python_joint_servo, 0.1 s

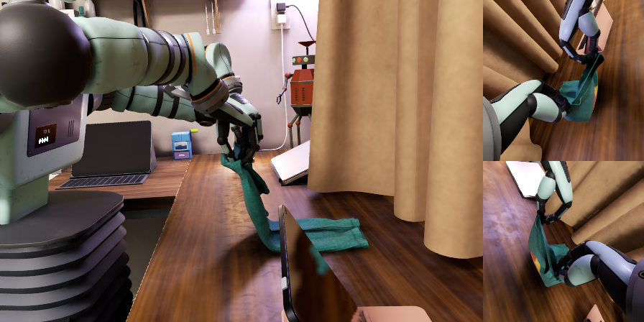R joints 95 60 -69 122 91 -78 78, 486 -52 923, -7 3 -100, 83 55 -4, 0, tips 15 37 102, 18 48 105, 3 47 104. L joints 71 48 -38 122 95 -109 81, 489 71 924, -6 -3 -100, -86 51 4, 0, tips 13 -41 102, 18 -47 105, 3 -43 104. Torso joints 157. Base. Camera 579 -753 1074, -11 97 -21, 99 10 -6
right.servo_j([1.658, 1.045, -1.198, 2.129, 1.588, -1.361, 1.367])
right.gripper.move(0.000)
right.move_thumb(0.015, 0.037, 0.102)
right.move_index(0.018, 0.048, 0.105)
right.move_middle(0.003, 0.047, 0.104)
left.servo_j([1.233, 0.831, -0.655, 2.136, 1.652, -1.910, 1.417])
left.gripper.move(0.000)
left.move_thumb(0.013, -0.041, 0.102)
left.move_index(0.018, -0.047, 0.105)
left.move_middle(0.003, -0.043, 0.104)
torso.move(0.157)
base.move(0.000, 0.000, 0.000)

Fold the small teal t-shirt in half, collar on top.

right.servo_j([1.650, 1.029, -1.200, 2.082, 1.600, -1.349, 1.327])
right.move_thumb(0.017, 0.061, 0.088)
right.move_index(0.016, 0.028, 0.095)
right.move_middle(0.004, 0.037, 0.099)
left.servo_j([1.231, 0.814, -0.652, 2.088, 1.652, -1.903, 1.378])
left.move_thumb(0.017, -0.065, 0.087)
left.move_index(0.016, -0.026, 0.094)
left.move_middle(0.004, -0.035, 0.100)
